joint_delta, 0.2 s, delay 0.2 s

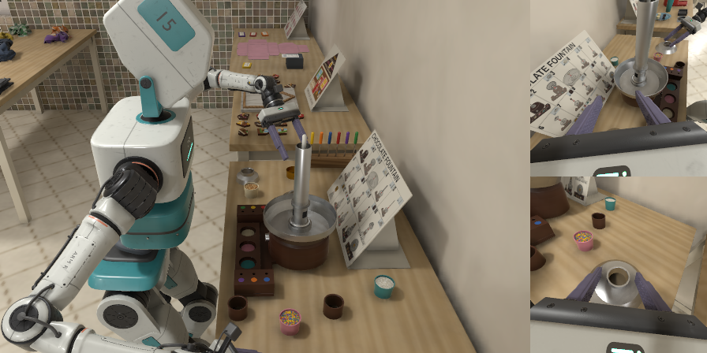R joints 127 128 -136 108 -74 50 -59, 372 -459 46, 65 40 -64, 52 -85 0, 78. L joints 98 79 -89 121 -66 50 -24, 458 185 256, 38 -66 -65, -87 -49 0, 78. Torso joints 331. Base. Camera 336 -1056 910, 1 86 -51, 100 -2 0

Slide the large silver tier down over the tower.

R501498497499500497501460 B500500500
